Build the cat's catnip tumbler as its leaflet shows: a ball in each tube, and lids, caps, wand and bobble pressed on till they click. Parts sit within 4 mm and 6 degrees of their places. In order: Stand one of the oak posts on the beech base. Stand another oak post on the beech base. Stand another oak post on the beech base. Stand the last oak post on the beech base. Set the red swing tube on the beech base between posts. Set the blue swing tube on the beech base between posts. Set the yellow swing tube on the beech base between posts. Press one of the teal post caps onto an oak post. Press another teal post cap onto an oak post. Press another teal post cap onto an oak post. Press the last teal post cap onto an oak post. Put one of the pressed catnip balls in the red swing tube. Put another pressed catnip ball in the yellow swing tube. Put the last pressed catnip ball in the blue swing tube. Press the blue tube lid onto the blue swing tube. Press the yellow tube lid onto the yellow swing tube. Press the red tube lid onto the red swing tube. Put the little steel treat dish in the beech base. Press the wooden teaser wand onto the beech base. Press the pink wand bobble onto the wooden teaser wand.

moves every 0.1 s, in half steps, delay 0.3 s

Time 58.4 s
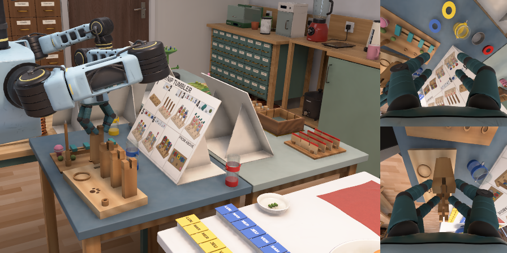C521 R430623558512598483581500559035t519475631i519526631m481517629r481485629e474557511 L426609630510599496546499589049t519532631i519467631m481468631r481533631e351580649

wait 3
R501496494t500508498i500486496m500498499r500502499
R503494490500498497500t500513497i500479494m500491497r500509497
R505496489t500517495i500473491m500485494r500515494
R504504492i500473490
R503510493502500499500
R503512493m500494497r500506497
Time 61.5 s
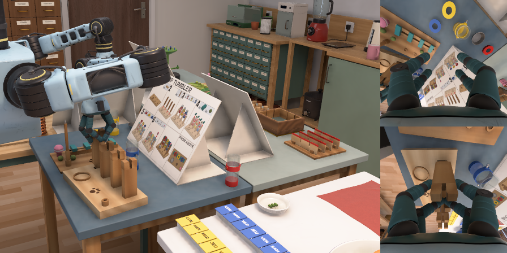C521 R432630557514598484580499560033t519476631i519525631m481507626r481495626e475561511 L426609630510599496546499589049t519532631i519467631m481468631r481533631e351580649

R498470497
R498480497i500476492m500495498r500505498
hold
Rt500514496i500478493m500496499r500504499
Rt500513496i500479493m500497499r500503499
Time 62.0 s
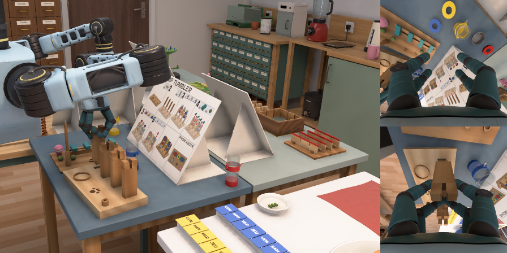C521 R432626557514598484580499560031t519477631i519524631m481507626r481495626e475559510 L426609630510599496546499589049t519532631i519467631m481468631r481533631e351580649

Rt500512496i500481494m500498499r500502499
Rt500511497i500483495m500500499r500500499
Rt500510497i500484495m500501500r500499500
Rt500509498i500485496m500502501r500498501
hold
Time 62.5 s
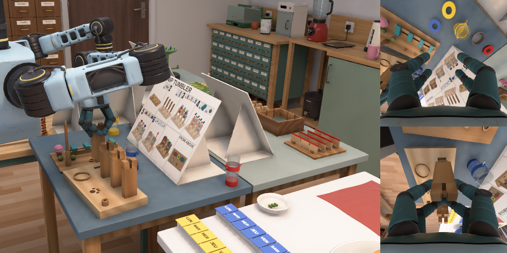C521 R432625557514598484580498560029t519478630i519523631m481507627r481494626e475558510 L426609630510599496546499589049t519532631i519467631m481468631r481533631e351580649

Ri500485495m500501500
Ri500486496
Rt500507498i500487496m500501500r500499500
Ri500489497m500502501r500498501
Rt500506498m500503501r500497501
R499502498501500502500m500502501
R499508498504500502500t500507498r500499500e501500494
R499514498505500504500t500508498i500487496m500498499r500502499
R499516496t500510497i500484495m500496498r500504498
R501516494r500504498
R501514494t500511497i500482494m500496498r500504498
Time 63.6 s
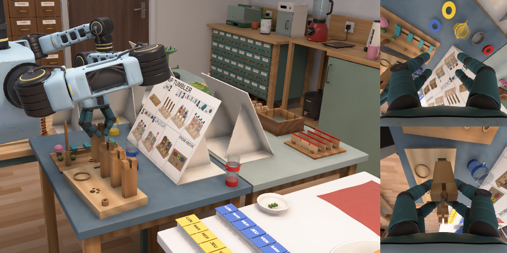C521 R431625557513598484580499560029t519478630i519523631m481512628r481490628e475559510 L426609630510599496546499589049t519532631i519467631m481468631r481533631e351580649

R501510494m500498499r500503499
Ri500483495m500499500r500501500
R500502497502500499500t500510498i500484495
Rt500509498m500500501r500500501
Ri500485496m500501501r500499501
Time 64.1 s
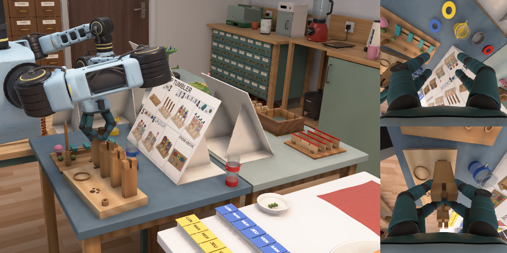C521 R432628556512598486580499560028t519478630i519522631m481508626r481494626e475560508 L426609630510599496546499589049t519532631i519467631m481468631r481533631e351580649

Rt500507498i500487496m500503501r500497501
Rt500506499i500490498m500505502r500495502
Rt500504499i500492498m500506502r500494502
Ri500493498m500506502r500494502
R496500498t500504499i500493498
hold
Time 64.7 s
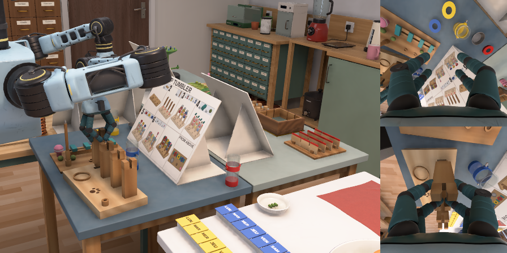C521 R432629556512598487580498559028t519478631i519523631m481510628r481492627e476560508 L426609630510599496546499589049t519532631i519467631m481468631r481533631e351580649

R498504497t500507498i500489497m500497499r500502499
R499506496t500509498i500485496m500493498r500507498
R499508496t500511497i500482495m500491497r500509497
R499510496i500481494
R497514500t500511497i500483495m500498499r500502499
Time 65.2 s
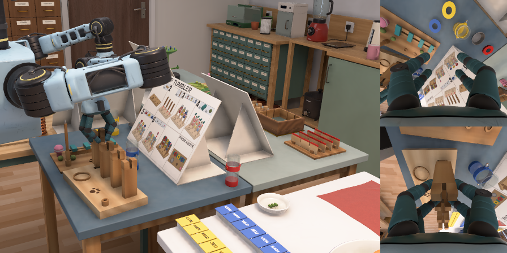C521 R432629556512598487580498560031t519477631i519524631m481516630r481486629e476560508 L426609630510599496546499589049t519532631i519467631m481468631r481533631e351580649

R496520505t500509498i500485496m500502501r500498501
R497522507t500508498i500487497m500504502r500496502
R498522504i500487497m500505502r500496502
R498518501
R499510498t500510498i500485496m500500499r500499500
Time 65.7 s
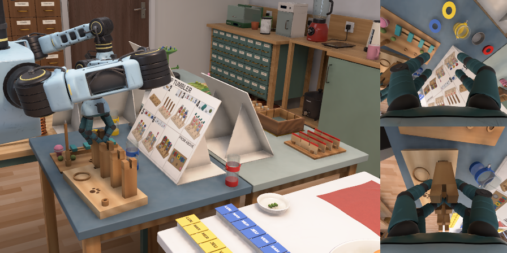C521 R431631556512598487580498559032t519476631i519525632m481508627r481493627e476561509 L426609630510599496546499589049t519532631i519467631m481468631r481533631e351580649

Rt500511497i500483495m500497499r500502499
Rt500512497i500481495m500496498r500504498
Rt500513497i500480494m500496499r500504498
hold
R500494497i501481494
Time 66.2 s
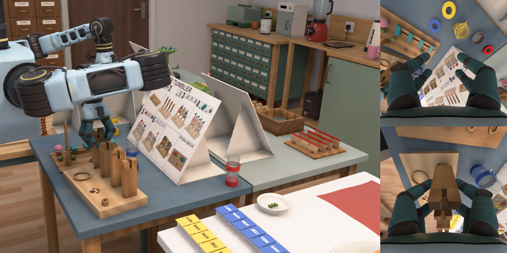C521 R431634557512598487580498559034t519475632i519526632m481512628r481490629e476563510 L426609630510599496546499589049t519532631i519467631m481468631r481533631e351580649

R500482497t500510497i501483495m500501500r500499500
R499472498t500509498i501485496m500503501r500497501
R499468498t500507498i501487497m500505502r500495502
R499476498i501488497m500505502r500495502
R499486498i501488497
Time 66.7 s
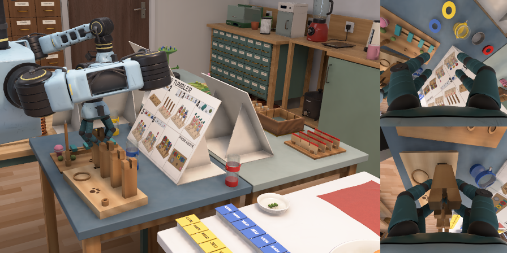C521 R431633557512598487580498559033t519477631i519526632m481509627r481493627e476562510 L426609630510599496546499589049t519532631i519467631m481468631r481533631e351580649

Ri501488497m500502500
Ri501487496m500499499r500501499
R499498498t500508498i501485496m500498499r500502499
Rt500509498i501484496m500497499r500504499
Rt500510497i501483495m500496498
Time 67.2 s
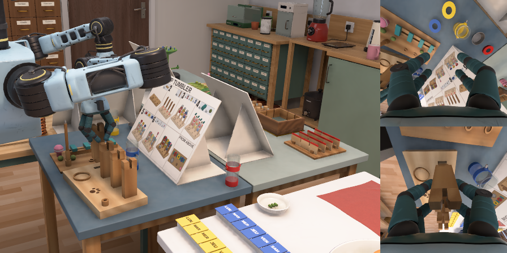C521 R431629557512598487580498560032t519477631i519525632m481514629r481488629e475560509 L426609630510599496546499589049t519532631i519467631m481468631r481533631e351580649

Ri501484495m500497499r500503499
Rt500509498i501486496m500499500r500501500
Rt500507498i501487496m500502501r500498500
Ri501489497m500503501r500497501
Rt500505499i501490498m500504502r500496502
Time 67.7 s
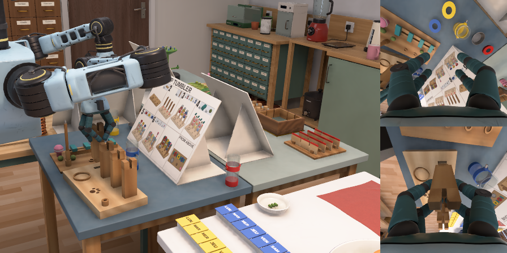C521 R431629557512598487580498559029t519478631i519523631m481510628r481492628e475560509 L426609630510599496546499589049t519532631i519467631m481468631r481533631e351580649

Ri501491498m500504501r500496501
Ri501491498
R499500498501500502500t500504499i501492498
R500506497505498507500i501492498m500502500
R502514496510498510500t500506499i501490497m500499500r500501500
R503518493t500507498i501488496m500496499r500503499
R503518493506500505500t500509498i501486496m500495499r500505499
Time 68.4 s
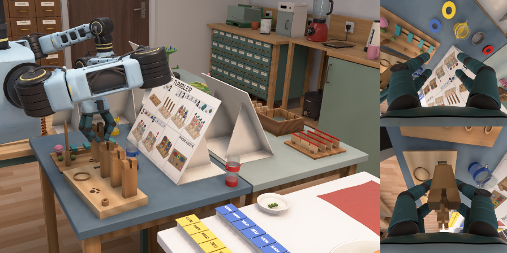C521 R431629557512598487580498559029t519478631i519523631m481515629r481487629e475560509 L426609630510599496546499589049t519532631i519467631m481468631r481533631e351580649

R501514494t500509498i501487496r500504499
R501512494t500508498i501488497m500499500r500501500
R501508494t500507498i501489497m500502501r500498501
Rt500506498i501491497m500504501r500496501
Rt500505499i501491498m500505502r500495502
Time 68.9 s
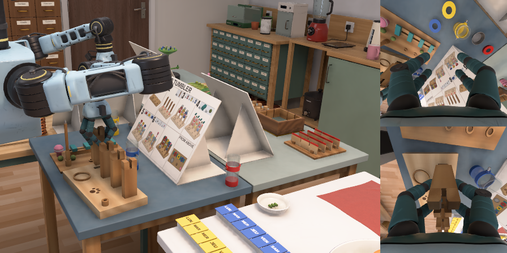C521 R432632556507599491580499560031t519477632i519524632m481511629r481490628e477563505 L426609630510599496546499589049t519532631i519467631m481468631r481533631e351580649

Ri501490498m500504501r500496501
Rt500508498i501485496m500498499r500502499
Rt500512496i501480494m500493497r500507497
Ri501479494m500492497r500508497
Rt500513496i501479493m500493497
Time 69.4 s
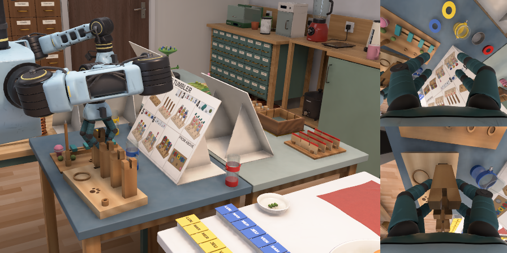C521 R432633556507599491580499560035t519476632i519526632m481515630r481486630e477564504 L426609630510599496546499589049t519532631i519467631m481468631r481533631e351580649

R497500500i501479493r500504498
R496500498i501479493m500498499r500502499
R495502496t500512497i501480494m500499500r500501500
R497506495
R499508496i501480494m500500501
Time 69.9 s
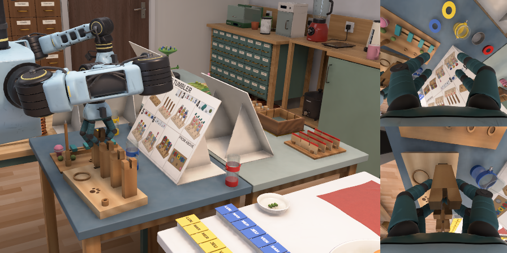C521 R432633556507599491580499560034t519476631i519526632m481508627r481493627e477564504 L426609630510599496546499589049t519532631i519467631m481468631r481533631e351580649

R501510494i501481494r500500499
R499510498t500511497i501481494m500501500r500499500
R496514505i501482495m500501500e498502511
R494516509t500510497i501483495m500502500r500498501e497502517
R495520506t500511497i501481494m500500499r500499500
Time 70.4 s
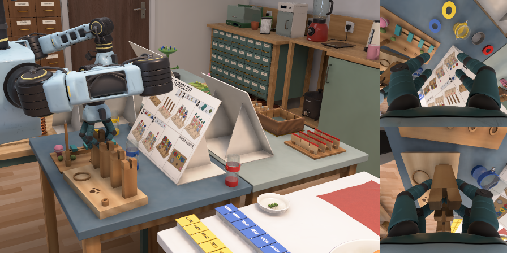C521 R432635555507599491580499560034t519476631i519526632m481508627r481493627e477564504 L426609630510599496546499589049t519532631i519467631m481468631r481533631e351580649

R497518502i501481494r500501500
Rt500513497i501479494m500497499r500503499
Rt500514496i501477492m500496499r500505498
Rt500516496i501476492m500495499r500505498
Ri502477492r500504498
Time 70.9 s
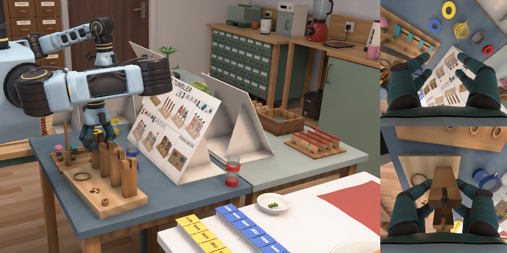C521 R431638556507599491580500560034t519476631i519526632m481509627r481492627e477565507 L426609630510599496546499589049t519532631i519467631m481468631r481533631e351580649

Rt500515496i502478493m500498499r500502499
Rt500511497i501483495m500499499r500501499
Rt500504499i500494499r500501500
Rt500499500i500501500m500501500r500499500
Rt500497500i500503500m500503500r500497500
Rt500495500i500505500m500505501r500495500
Rt500489499i500511499m500519503r500480503
Rt500491500i500507500m500520504r500479504
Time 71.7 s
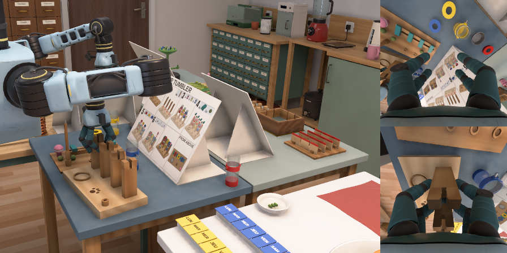C521 R431639556507599491580499560037t519474631i519527632m481508627r481493627e477566506 L426609630510599496546499589049t519532631i519467631m481468631r481533631e351580649

Rt500498500i500502500m500518503r500481504
Ri500498500r500489502
Rm500506501r500494501
R499494498m500503500
R499468498r500498500
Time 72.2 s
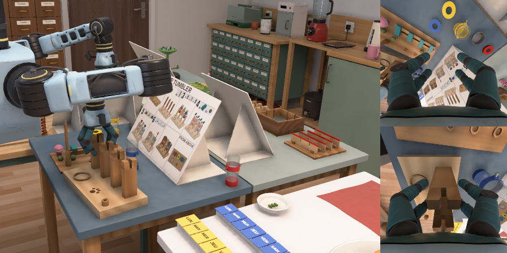C521 R431639556507599491580499560054t519465631i519535632m481528631r481472631e477566507 L426609630510599496546499589049t519532631i519467631m481468631r481533631e351580649

R499436498500498500500
R501406494500496500500
R510392486500492500500r500501500
R528400460500484503500t500505499i500493499m500493499r500508499
R553416433498476504500t500503500i500497500m500498500r500502500
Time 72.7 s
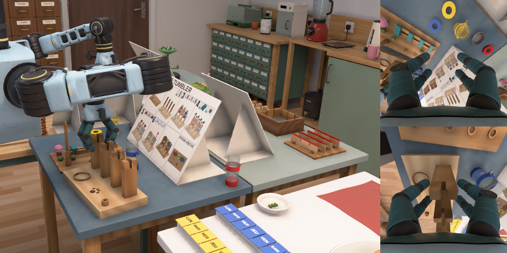C521 R431633556507599492580499560050t519467631i519533631m481532631r481468631e477564506 L426609630510599496546499589049t519532631i519467631m481468631r481533631e351580649

R573440409498468504500t500506499i500491498m500491499r500509498e498500355
R587460397498462504500t499500500i500501500m500501501r500498500
R595476395498458504500t500499500i500501500
R601486397498456504500
R609494401498452504500
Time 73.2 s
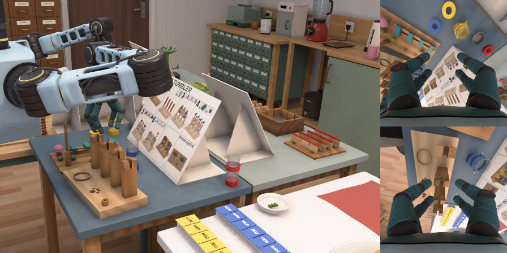C521 R438616548507600493572500570042t519471631i519529631m481528631r481472631e477558488 L426609630510599495546499589049t519532631i519467631m481468631r481533631e351580649

R615500410498450504500m500501500
R623506421498448504500
R628510435497448502500
R636516453497448502500
R640520473498446501500
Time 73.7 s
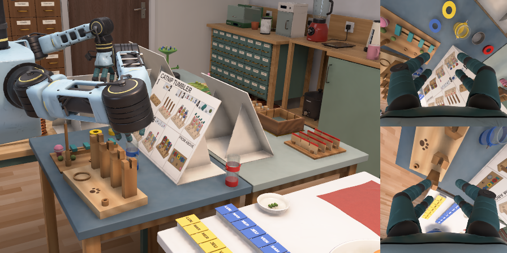C521 R460613528505600496546502589043t519470631i519529631m481529631r481470631e469567456 L426609630510599496546499589049t519532631i519467631m481468631r481533631e351580649

R641524496498446501500
R640526514500446500500
R635526535501448502500e542488563
R630528550503448500500e549482583
R624528565502450499500
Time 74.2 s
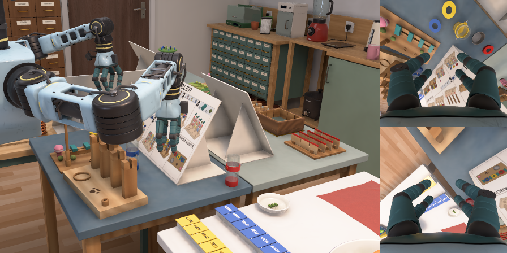C521 R491616520502600497506503600043t519470631i519529631m481530631r481470631e464571449 L426609630510599496546499589049t519532631i519467631m481468631r481533631e351580649

R619528575503452498500
R613530584503454498500
R608532588503458498500
R598534588502462496500
R585534582502468496500
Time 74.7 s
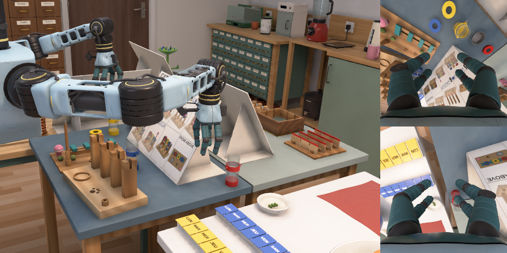C521 R517622532500600498471501596043t519470631i519529631m481530631r481470631e474569466 L426609630510599496546499589049t519532631i519467631m481468631r481533631e351580649

R564530567502476496500
R543526548500484497500
R524518527
hold
R502502503500498497500
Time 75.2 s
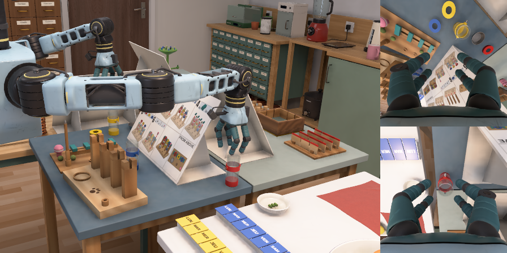C521 R536629548499600500449500586043t519470631i519529631m481530631r481470631e479571494 L426609630510599496546499589049t519532631i519467631m481468631r481533631e351580649

hold
hold
hold
hold
hold
hold
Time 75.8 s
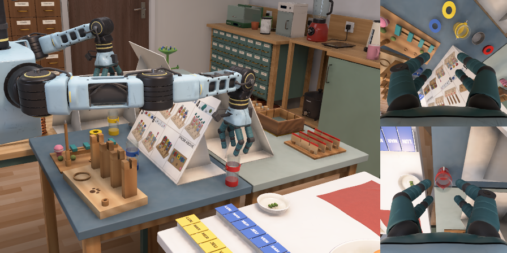C521 R538631551500600500447500585043t519470631i519529631m481530631r481470631e478573502 L426609630510599496546499589049t519532631i519467631m481468631r481533631e351580649

hold
R494498499
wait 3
R495522496502504499500
R495544496502506499500
R497554495
R496546498t500506500i500494500m500494500r500506500
R496528498t500512500i500488500m500488500r500512500
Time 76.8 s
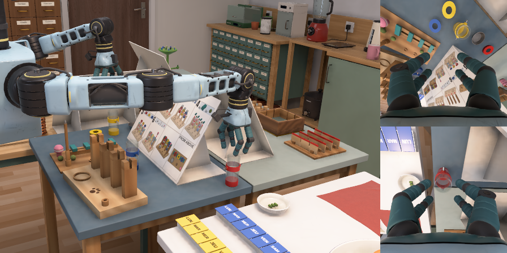C521 R538631551500600500447500585043t519470631i519529631m481530631r481470631e478573502 L426609630510599496546499589049t519532631i519467631m481468631r481533631e351580649

Rt500512500m500488500
Rt500505500i500495500m500495500r500505500
R496500498t500504499i500494498m500493498r500506498
Rt500508497i500486495m500484494r500515495
Rt500514494i500478491m500477490r500522491
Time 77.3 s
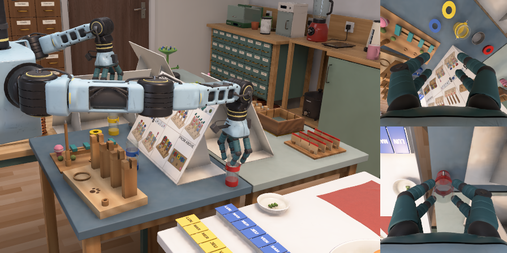C521 R538640550500600500449500586025t519479631i519521631m481521631r481478631e479577501 L426609630510599496546499589049t519532631i519467631m481468631r481533631e351580649

Rr500522491
Ri500481492
Rt499511496
R496494498e500492507
R489472495500496500500
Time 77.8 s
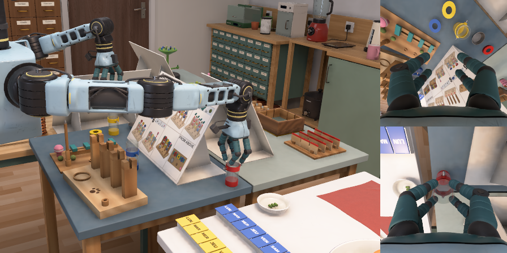C521 R538640550500600500449500586018t519483630i519517630m481519631r481480630e479577501 L426609630510599496546499589049t519532631i519467631m481468631r481533631e351580649

R479448488500490500500
R454426473500480500500
R430418456500470500500
R408418445500462500500
R395424441500456500500
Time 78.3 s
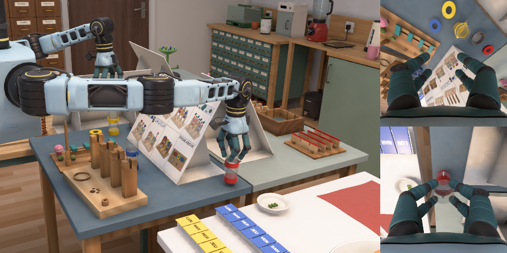C521 R536635550500600500446500584018t519483630i519517630m481519631r481480630e479574498 L426609630510599496546499589049t519532631i519467631m481468631r481533631e350579649

R388428442500450503500e477480394
R384432447500446503500e474480411
R380434455498442504500
R375438461498440504500
R372440468498438504500
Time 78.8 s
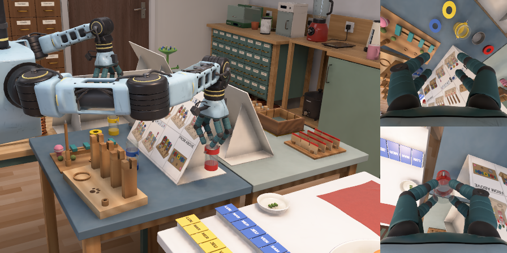C521 R517620539502600501424501565018t519483630i519517630m481519631r481480630e477569475 L426609630510599496546499589049t519532631i519467631m481468631r481533631e350579649

R371442476498438501500
R369444487498438501500
R367448498497436502500
R366452511498436504500
R366456521498438504500
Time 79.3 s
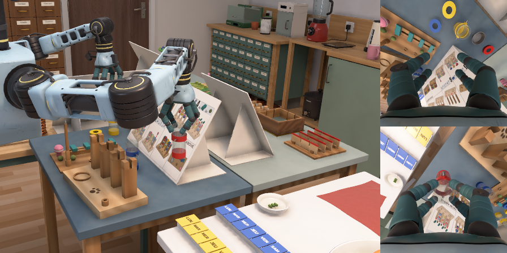C521 R492607532502600501404501528018t519483630i519517630m481519631r481480630e471567460 L426609630510599496546499589049t519532631i519467631m481468631r481533631e351580649

R367460533498440504500e516466540
R368466541500440503500e519458558
R370474552500442503500
R372482561500446503500
R376498567500450503500
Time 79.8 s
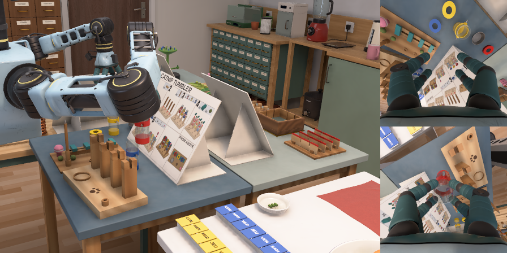C521 R465598536501600501401501484018t519483630i519517630m481519631r481480630e471564461 L426609630510599496546499589049t519532631i519467631m481468631r481533631e351580649

R383514567500454503500e514466615
R407542556501462502500e511484595
R433564540501470502500e509504572
R461582520e510524542
R481586508502490503500t499510497m501479491r501522491e509534520
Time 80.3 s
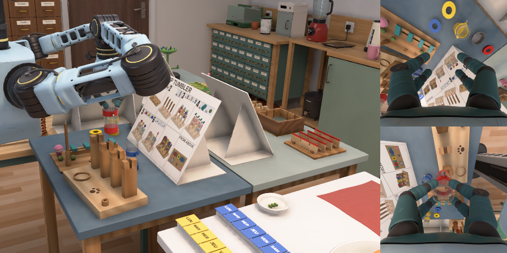C521 R440597549501600500413501450018t519483630i519517630m481519631r481480630e475555480 L426609630510599496546499589049t519532631i519467631m481468631r481533631e351580649

R493576500e507532507
R497560500
R497536500
R497518500
hold
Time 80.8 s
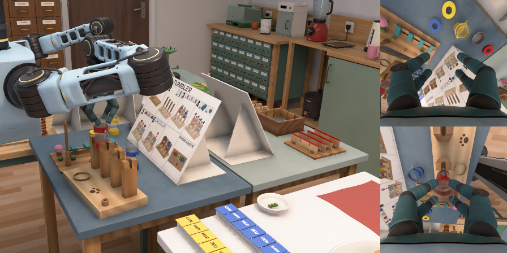C521 R434612553500600500419500441018t519483630i519517630m481519631r481480630e477558490 L426609630510599496546499589049t519532631i519467631m481468631r481533631e351580649

hold
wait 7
R500500497
hold
hold
hold
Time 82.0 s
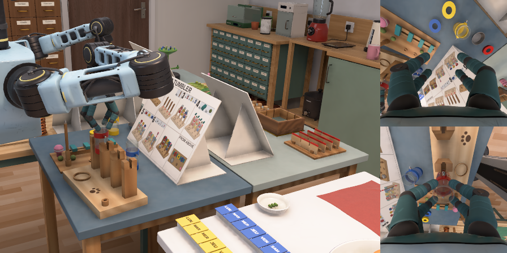C521 R434617553499600501419500441018t519483630i519517630m481519631r481480630e478560490 L426609630510599496546499589049t519532631i519467631m481468631r481533631e351580649

Ri501482493m501479491r501522491
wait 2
R497504500494496495500
R496510501489494491500
R496514501489496491500i501482493m501479491r501522491
R496516501494498495500i501482493m501479491r501522491
R497512500i501482493m501479491r501522491
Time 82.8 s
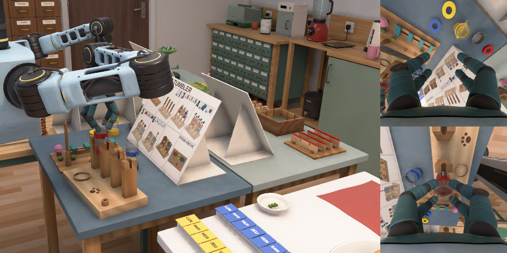C521 R434617553501600499420500440018t519483630i519517630m481519631r481480630e478560490 L426609630510599496546499589049t519532631i519467631m481468631r481533631e351580649

R497510500i501482493m501479491r501522491
R497508500i501482493m501479491r501522491
R496508501i501482492m501479491r501522490
R497512500504500502500i501482492m501479491r501522490
R499516498507500503500i501482493m501479491r501522490
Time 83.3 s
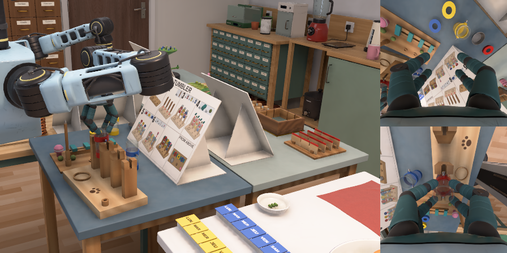C521 R433620553504600495421500439018t519483630i519517630m481519631r481480630e478560495 L426609630510599496546499589049t519532631i519467631m481468631r481533631e351580649

R501526494509500506500i501482493m501479491r501522491
R503532490510500508500i501482493m501479491r501522491
R503526493i501482493m501479491r501522491
Ri501482493m501479491r501522491
Ri501482493m501479491r501522491
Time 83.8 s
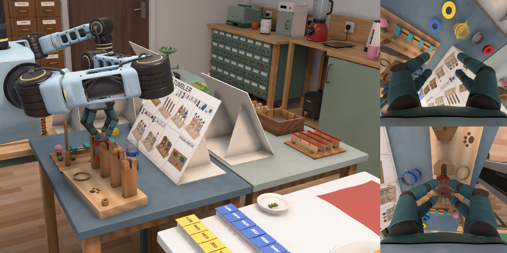C521 R433624553502600498421500439018t519483630i519517630m481519631r481481630e478562494 L426609630510599496546499589049t519532631i519467631m481468631r481533631e351580649

Ri501482493m501479491r501522491
Ri501482493m501479491r501522491
Ri501482493m501479491r501522491
Rt499505499i501491497m501489496r501511496
Rt500499500i500501500m500499500r500500499
Rt500498500i500502500m500502500r500498500
Rt500496500i500504500m500504500r500496500
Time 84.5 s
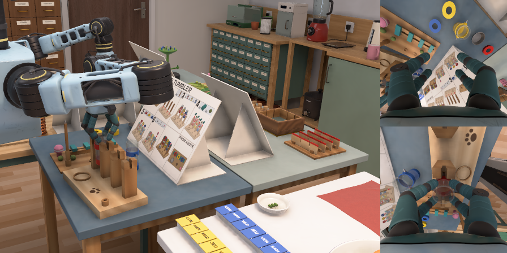C521 R434626553500600501421500439019t519482630i519517630m481519631r481480630e478564490 L426609630510599496546499589049t519532631i519467631m481468631r481533631e351580649

Rt500490500i500511500m500510500r500490500
Rt499488501i500513501m500511500r500489501
Rm500508500r500493500
Rt499496500i500504500
Rm500501500
Rr500501500
R499486498
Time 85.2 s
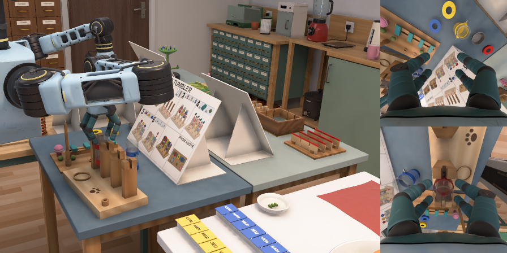C521 R434626553500600501421500439041t519471631i519528631m481529631r481470631e478565491 L426609630510599496546499589049t519532631i519467631m481468631r481533631e351580649

R499462498
R497440510
R495426531e492462527
R492430552e490458549
R491440567
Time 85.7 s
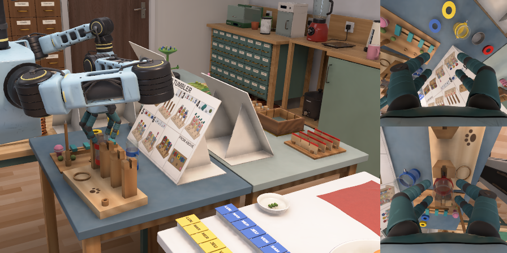C521 R434624553500600501421500439045t518469631i519530631m481531631r481470631e478564490 L426609630510599496546499589049t519532631i519467631m481468631r481533631e351580649

R490454566
R492466555
R495478535
R497488517
hold
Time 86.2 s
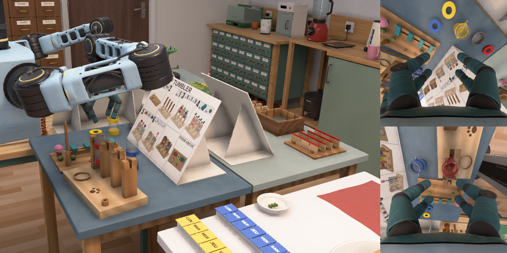C521 R433611562500600500421500439045t518469631i519530631m481531631r481470631e476556499 L426609630510599496546499589049t519532631i519467631m481468631r481533631e351580649

hold
hold
R499498498 L499498498
R499492498e500494500 L499492498e502492499
R499480498e500482500 L499480498e502480499
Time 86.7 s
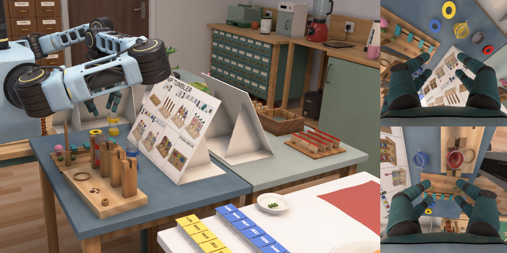C521 R432608567500600501421500439045t518469631i519530631m481531631r481470631e475555504 L426609630510599496546499589049t519532631i519467631m481468631r481533631e351580649

R499464498e500466500 L499464498e502464499
R499450498e500454500 L499448498e503452500
R498436497e499446498 L499436498e504444499
R499440498e500448500 L499440498e504446499
R499444498e500450500 L499444498e504448499
